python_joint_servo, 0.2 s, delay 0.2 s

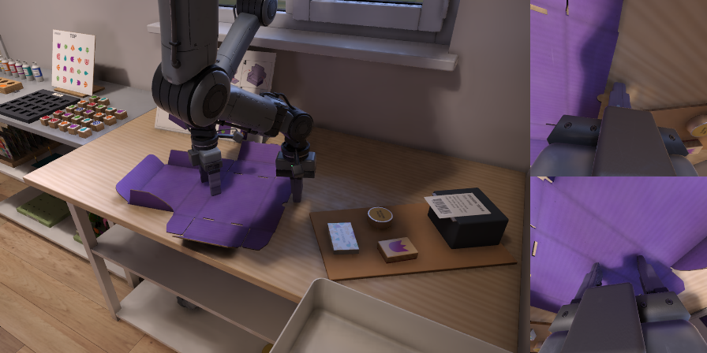R joints -7 27 -61 88 -13 -60 46, 151 -109 15, 0 0 -100, 49 -87 0, 64. L joints 12 -3 -123 68 -30 -60 50, -86 -50 14, -5 1 -100, -98 17 5, 0. Torso joints 756. Base. Camera -44 768 619, 4 -83 -55, -100 -3 -3
right.servo_j([-0.121, 0.474, -1.069, 1.542, -0.227, -1.052, 0.807])
right.gripper.move(0.064)
left.servo_j([0.203, -0.056, -2.138, 1.192, -0.520, -1.055, 0.876])
left.gripper.move(0.000)
torso.move(0.756)
base.move(0.000, 0.000, 0.000)

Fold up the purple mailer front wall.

right.servo_j([-0.114, 0.464, -1.080, 1.509, -0.216, -1.033, 0.802])
left.servo_j([0.204, -0.057, -2.142, 1.182, -0.510, -1.044, 0.872])
torso.move(0.755)
